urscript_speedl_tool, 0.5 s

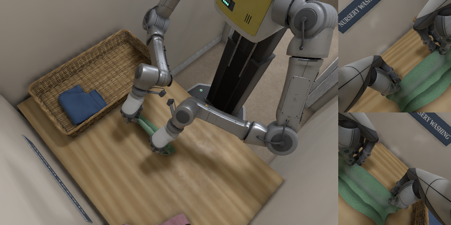R -93 1009 484, 2 100 3, -62 4 -79, 3, tips 16 37 136, 25 54 136, 6 57 137, -11 51 132. L 14 1008 367, 3 100 2, 80 -4 59, 2, tips 16 -38 136, 26 -57 136, 6 -56 137, -11 -51 131. Base. Camera 1089, 5 89 46, 100 -6 0

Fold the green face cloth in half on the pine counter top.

speedl(in_tool([0.005, -0.048, -0.023, 0.00, 0.00, 0.00]), a=5) # right
rq_move(255) # right
set_thumb([0.000, 0.000, 0.000]) # right
set_index([0.000, 0.000, 0.000]) # right
set_middle([0.000, 0.000, 0.000]) # right
set_ring([0.000, 0.000, 0.000]) # right
speedl(in_tool([0.007, 0.046, -0.023, 0.00, 0.00, 0.00]), a=5) # left
rq_move(255) # left
set_thumb([0.000, 0.000, 0.000]) # left
set_index([0.000, 0.000, 0.000]) # left
set_middle([0.000, 0.000, 0.000]) # left
set_ring([0.000, 0.000, 0.000]) # left
set_base([0.000, 0.000, 0.000])
